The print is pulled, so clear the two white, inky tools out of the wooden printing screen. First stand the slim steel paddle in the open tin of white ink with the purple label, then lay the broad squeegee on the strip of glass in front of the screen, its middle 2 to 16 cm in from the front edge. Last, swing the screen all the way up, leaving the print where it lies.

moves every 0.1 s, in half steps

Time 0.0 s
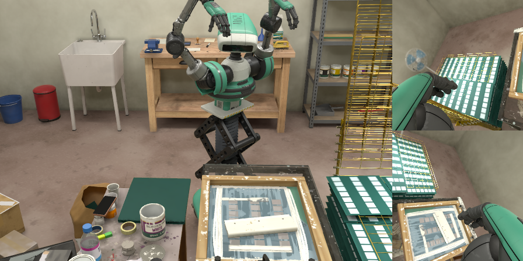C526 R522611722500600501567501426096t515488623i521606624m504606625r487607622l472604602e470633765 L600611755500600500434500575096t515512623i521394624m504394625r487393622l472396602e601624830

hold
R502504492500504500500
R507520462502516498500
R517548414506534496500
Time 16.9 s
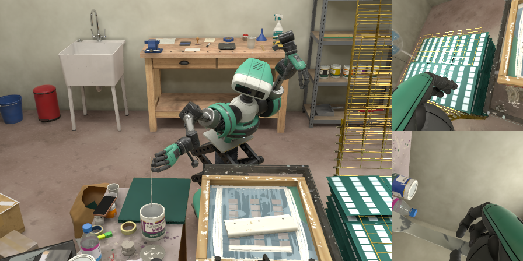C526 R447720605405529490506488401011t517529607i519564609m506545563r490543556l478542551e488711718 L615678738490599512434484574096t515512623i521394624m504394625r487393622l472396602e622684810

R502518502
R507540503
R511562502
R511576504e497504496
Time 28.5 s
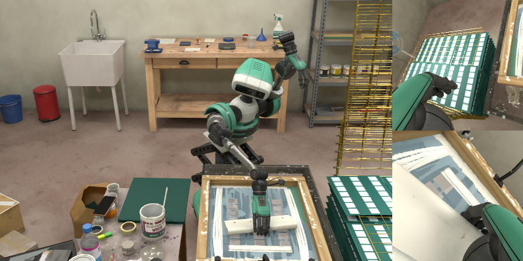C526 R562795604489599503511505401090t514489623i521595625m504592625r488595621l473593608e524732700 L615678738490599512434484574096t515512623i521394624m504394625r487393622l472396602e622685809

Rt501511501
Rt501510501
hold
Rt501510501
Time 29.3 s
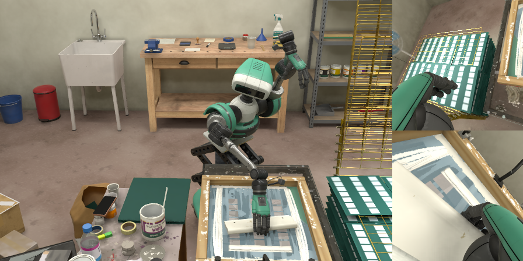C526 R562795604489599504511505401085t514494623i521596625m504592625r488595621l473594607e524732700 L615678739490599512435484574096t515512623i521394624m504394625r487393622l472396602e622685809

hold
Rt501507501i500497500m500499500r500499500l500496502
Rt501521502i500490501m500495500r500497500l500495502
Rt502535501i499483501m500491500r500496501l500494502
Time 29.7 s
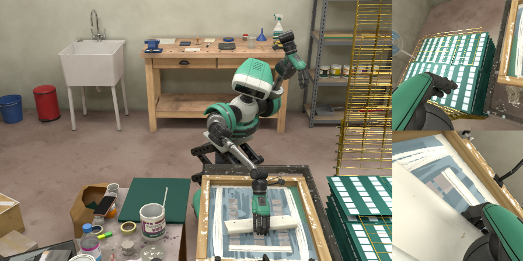C526 R562795604489599504511505401083t514493623i521593625m504590625r488594621l472593608e524732700 L615678739490599512434484574096t515512623i521394624m504394625r487393622l472396602e622685809

Rt503544498i499480500m500490499r500494501l500499500
Rl500496501
R498514500t504542497i500481500m500492499r500496500l500494502
Rt504542496m500491499l500493502
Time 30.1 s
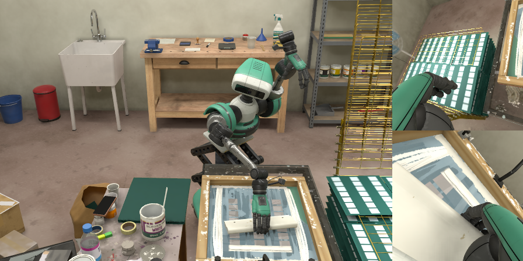C526 R562795604489599504511506401075t513498624i521589625m504586625r488592622l472592608e524732700 L615678738490599512434484574096t515512623i521394624m504394625r487393622l472396602e622685809

R498516500i500481500l501493502
R498514502m500492499r500496500l501494502
R498512502
R498510502
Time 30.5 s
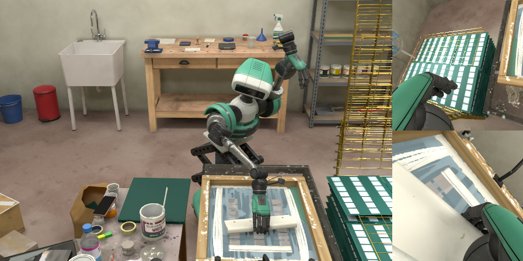C526 R562794604489599504511506401074t513499624i521590625m504586625r488592622l472593608e523731700 L615678738490599512435484574096t515512623i521394624m504394625r487393622l472396602e622685809

R498508502l500497501
R499502504
R499496504
R499488504
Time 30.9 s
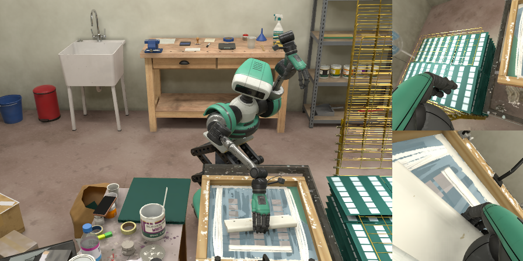C526 R561794605489599504511505401074t514499624i521590625m504586625r488592622l472592608e522730700 L615678738490599512434484574096t515512623i521394624m504394625r487393622l472396602e622685809

R499476504496500499500t501540496r500495500l501495502
R499468506
R500468508l501497501
R500470510
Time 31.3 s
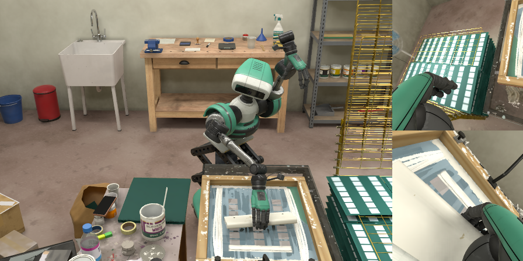C526 R561789606489599502511503401074t516499624i521589625m504586625r487591622l472591609e519726701 L615678738490599512434484574096t515512623i521394624m504394625r487393622l472396602e621685809

R500472510t499541496l500497501
R498474511
R498474511
R498476511t498541496l501497501
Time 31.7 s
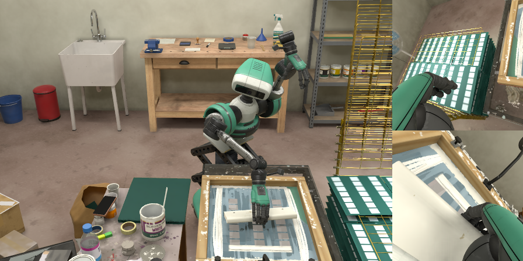C526 R561784608489599502511503401074t516499624i521589625m504586625r487591622l472591609e517723702 L615678738490599512435484574096t515512623i521394624m504394625r487393622l472396602e621685809

R498478511
R498478511
R500478508t497541495
R500476508
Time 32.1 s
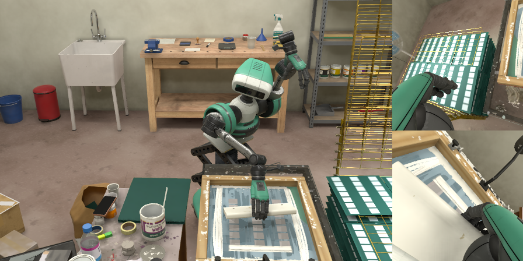C526 R561780610489599502511503401074t515499624i521589625m504586625r487591622l473592608e515721703 L615678738490599512435484574096t515512623i521394624m504394625r487393622l472396602e621685809

R500474508
R498468509
R498458509
R500446508
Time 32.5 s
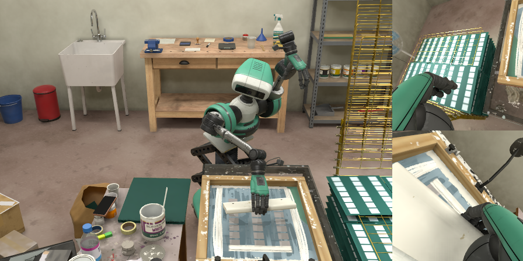C526 R561774612489599502511503401074t514499624i521589625m504586625r487591622l473592608e514718705 L615678738490599512435484574096t515512623i521394624m504394625r487393622l472396602e622685809

R501438506
R499444506
R499458504
R499476504
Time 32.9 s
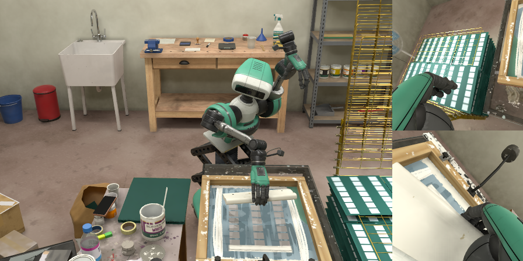C526 R561763613489599502511504401074t513499624i521589625m504586625r487591622l473592608e514715706 L615678738490599512434484574096t515512623i521394624m504394625r487393622l472396602e622685809

hold
hold
R500498500
hold
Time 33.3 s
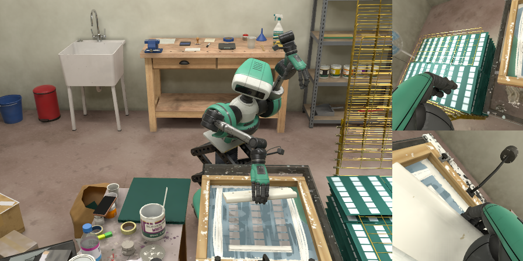C526 R561762613489599502511504401074t513499624i521589625m504586625r487591622l473592608e514715706 L615678738490599512434484574096t515512623i521394624m504394625r487393622l472396602e622685809

R502498508e492504500
R506500527500502500500
R510502549
R516502574500502500500
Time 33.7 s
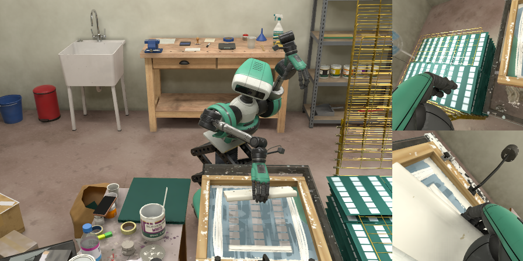C526 R562763618489599502510503401074t513499624i521589625m504586625r487591622l473592608e510714707 L615678738490599512435484574096t515512623i521394624m504394625r487393622l472396602e621685809

R519506592500504502500
R521508602502504502500
R524510605502504500500e461490518
R524510607502504500500e466494515
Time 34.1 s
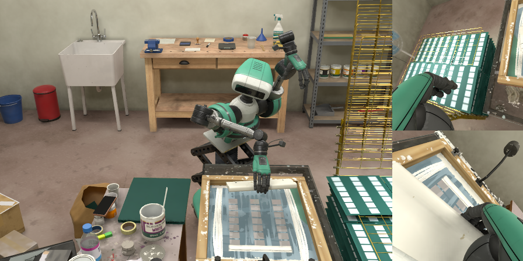C526 R567765638489599503507503400074t513499624i521589625m504586625r487591622l473592608e500710712 L615678738490599512434484574096t515512623i521394624m504394625r487393622l472396602e622685809

R524508607502504500500e477492515
R522510606502504502500e484490513
R524510605502506502500
R524508607t498540496r501495500l500497501
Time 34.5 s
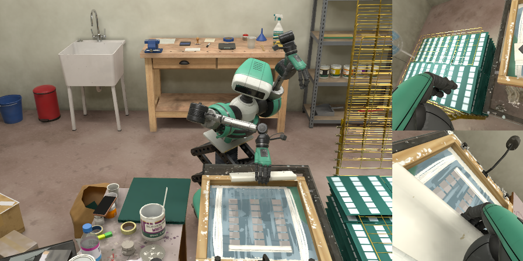C526 R572767661490599503504503400074t513499624i521589625m504586625r487591622l473592608e496708715 L615678738490599512434484574096t515512623i521394624m504394625r487393622l472396602e622684809

R524510607504504501500
R524510607504504501500
R524510607502504500500
R526510607502504500500
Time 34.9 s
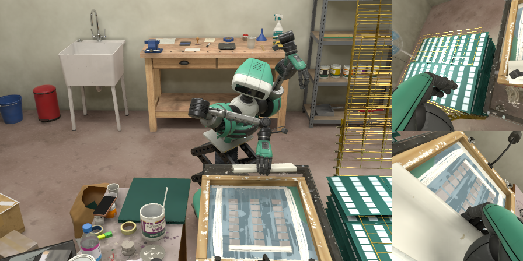C526 R578770684490599504501504400074t513499624i521589625m504586625r488591622l472592608e498703718 L615678738490599512435484574096t515512623i521394624m504394625r487393622l472396602e622684809

R524510607502504502500
R524510607502504502500e542478504
R526512605502504502500e544496487
R525518601504504499500e553506481
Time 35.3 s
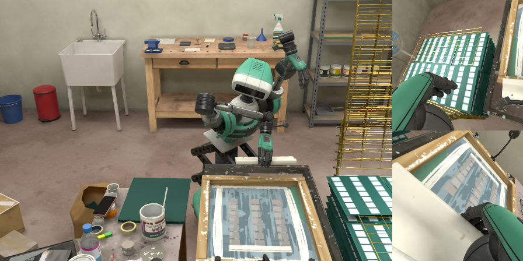C526 R583772706490599504498504400074t513499624i521589625m504586625r488591622l472592608e507699718 L615678738490599512434484574096t515512623i521394624m504394625r487393622l472396602e622684809

R520528588504504499500e557512478
R514548558e552522473
R509564531e544536466
R504566511e534542468
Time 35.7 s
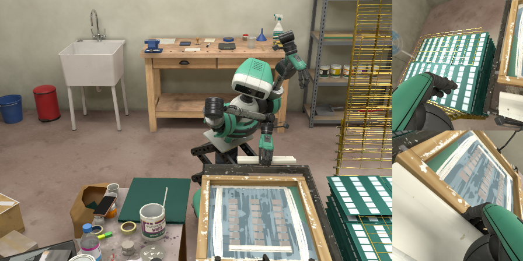C526 R586782719490599505496505400074t513499624i521589625m504586625r488591622l472592608e518703713 L615678738490599512434484574096t515512623i521394624m504394625r487393622l472396602e622684810

R501558504e522546469
R500546502e515542474
R500530502e511528483
R498516500l499496501e507512494
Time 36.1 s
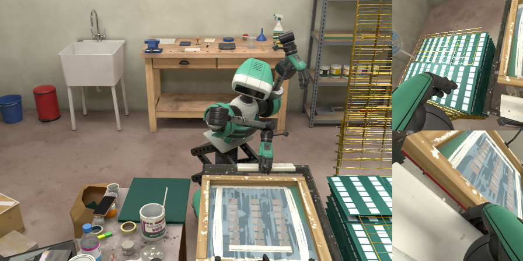C526 R586793720490599506496506400074t513499624i521589625m504586625r488591622l472592608e522711708 L615678738490599512434484574096t515512623i521394624m504394625r487393622l472396602e622685809

R498508500t499527499i500488500m500495499r500497500l500497501
Rt500506501i500497501m500499500r500499500l500499500
R500502500t500499500i500501500m500501500r500501500l500501500
R500500498502500500500i500502500m500502500r500502500l500502499
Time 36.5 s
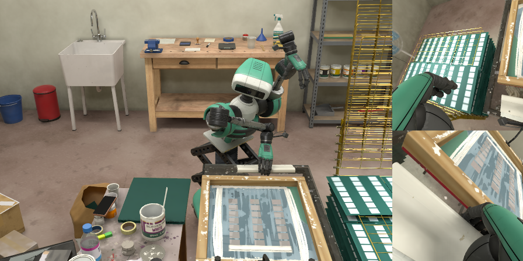C526 R586795720490599506496506400077t514495624i521590626m504586625r488591622l472591609e522712707 L615678738490599512434484574096t515512623i521394624m504394625r487393622l472396602e622684810

R499500496t499500500i500502500m500503500r500503500l500504499
R499500496t499500500i500502500m500503500r500503500l500504498
R499500496t500496500i500508500m500510500r500507500l499509496
R500500498t501493499i500512499m500516499r500509500l499509496
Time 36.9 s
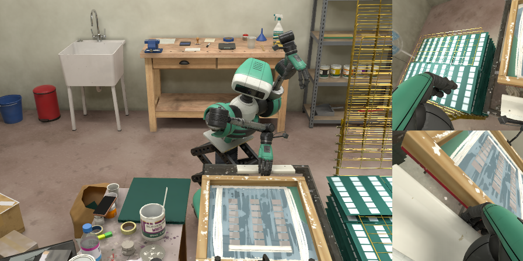C526 R586795719490599507496507400084t513493624i521594625m504592625r488595622l472596607e521712707 L615678738490599512434484574096t515512623i521394624m504394625r487393622l472396602e622684810

Rt502493499i500510500m500516499l500506497
Rt503495498i500504500m500509499
Rt503497499m500500501
Rt502499499i500498501m500496501
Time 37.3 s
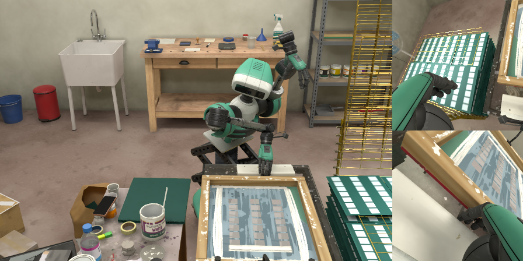C526 R586795719490599507496507400096t515486622i521603625m504606625r488602622l472601604e521712707 L615678738490599512435484574096t515512623i521394624m504394625r487393622l472396602e622684810

Rt501501501
Rt499502501m500498500
Rt499503501
Rt499503501
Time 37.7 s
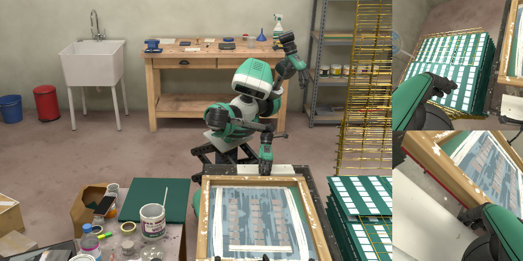C526 R586795719490599507496507400096t516487623i521602626m504602625r488602622l472602604e521712707 L615678738490599512434484574096t515512623i521394624m504394625r487393622l472396602e622684810

hold
R500494500t499502501
R500476500
R500454498t500503501i500499500m500497500r500497500l499502499
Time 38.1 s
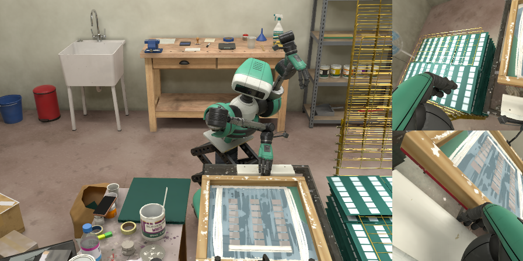C526 R586793719490599507496507400096t515489623i521602626m504602625r488602622l472602604e520711707 L615678738490599512435484574096t515512623i521394624m504394625r487393622l472396602e622684810

R496432491t500507501i500493500m500491500r500492500l500498501
R489426476494500499500t500512501i500490500m500488500r500489500l500496502e455490511
R476452446487502497500t500512500i500490499m500489500r500490500l500495503e444508504
R467484419480502494500t500510500i500497500m500495500r500496500e434524499
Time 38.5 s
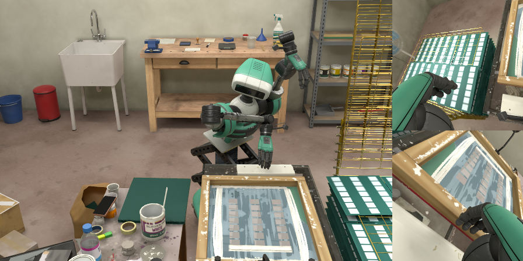C526 R584780713491600503496502400076t515500625i521591626m504591625r488592622l472599605e511710709 L615678738490599512435484574096t515512623i521394624m504394625r487393622l472396602e622685809

R463498410478502494500t500504500i500497500m500497500r500497500l500498501e434532499
R467500419481502496500t500503500i500497500m500498500l500495502e442536498
R475500438483500495500t500511500i500492500m500496500l500493503
R483500459487500497500t500501500i500501500m500499500l500498501
